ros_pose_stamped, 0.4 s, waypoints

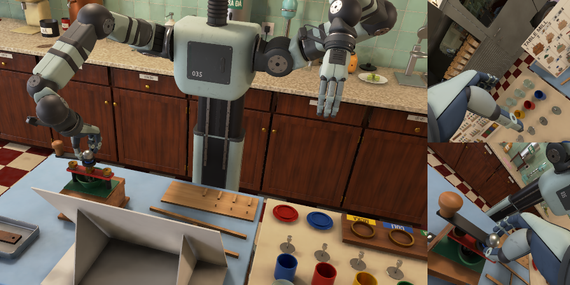R 466 -251 204, -1 1 -100, -98 20 1, 34, tips 13 16 104, 20 63 105, 5 62 105, -8 34 55. L 438 343 445, 0 0 -100, -100 0 0, 81, tips 13 10 103, 18 -89 104, 3 -89 105, -11 -90 102. Base. Camera 1241 282 776, -84 -19 -51, -25 97 6
right_pose: {position: {x: 0.4662, y: -0.2508, z: 0.2044}, orientation: {x: 0.632, y: -0.775, z: -0.006, w: 0.002}}
right_gripper: {position: 0.0335}
right_thumb: {thumb_x: 0.0131, thumb_y: 0.0162, thumb_z: 0.1043}
right_index: {index_x: 0.0198, index_y: 0.0627, index_z: 0.1054}
right_middle: {middle_x: 0.0051, middle_y: 0.0621, middle_z: 0.1053}
right_ring: {ring_x: -0.0082, ring_y: 0.0336, ring_z: 0.0554}
left_pose: {position: {x: 0.4383, y: 0.3430, z: 0.4447}, orientation: {x: 0.707, y: -0.707, z: -0.001, w: 0.001}}
left_gripper: {position: 0.0806}
left_thumb: {thumb_x: 0.0126, thumb_y: 0.0103, thumb_z: 0.1033}
left_index: {index_x: 0.0177, index_y: -0.0890, index_z: 0.1043}
left_middle: {middle_x: 0.0034, middle_y: -0.0895, middle_z: 0.1053}
left_ring: {ring_x: -0.0106, ring_y: -0.0901, ring_z: 0.1021}
base: {forward: 0.0000, left: 0.0000, turn_left: 0.000}

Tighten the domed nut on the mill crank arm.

right_pose: {position: {x: 0.4656, y: -0.2493, z: 0.2056}, orientation: {x: 0.734, y: -0.679, z: -0.004, w: 0.003}}
right_gripper: {position: 0.0345}
right_thumb: {thumb_x: 0.0136, thumb_y: 0.0155, thumb_z: 0.1043}
right_index: {index_x: 0.0198, index_y: 0.0631, index_z: 0.1054}
right_middle: {middle_x: 0.0052, middle_y: 0.0618, middle_z: 0.1053}
right_ring: {ring_x: -0.0082, ring_y: 0.0335, ring_z: 0.0545}
left_pose: {position: {x: 0.4379, y: 0.3441, z: 0.4447}, orientation: {x: 0.707, y: -0.707, z: 0.000, w: 0.000}}
base: {forward: -0.0006, left: -0.0006, turn_left: 0.000}
